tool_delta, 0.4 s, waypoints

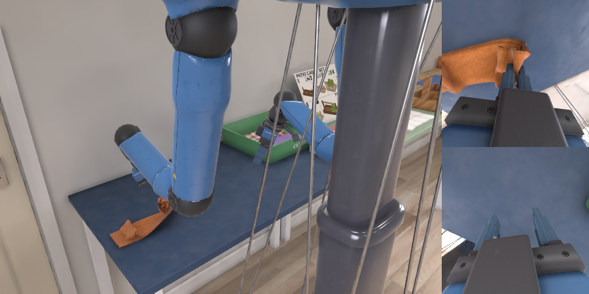R 116 532 1089, -36 93 10, 28 0 96, 60. L -200 569 919, 35 93 12, 89 -37 26, 9. Base. Camera 1477, -2 41 91, 100 4 0

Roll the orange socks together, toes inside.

R500500500 L494466506459518469496 B500500500
